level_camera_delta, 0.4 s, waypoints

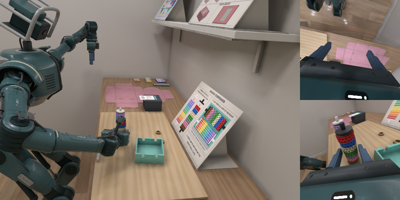R -102 499 883, 10 24 97, 99 1 -10, 50. L -352 287 1397, 0 100 0, -16 0 99, 110. Base. Camera 581, 2 36 93, 100 -7 0

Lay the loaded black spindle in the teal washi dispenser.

R500500500500500500483 B500500500
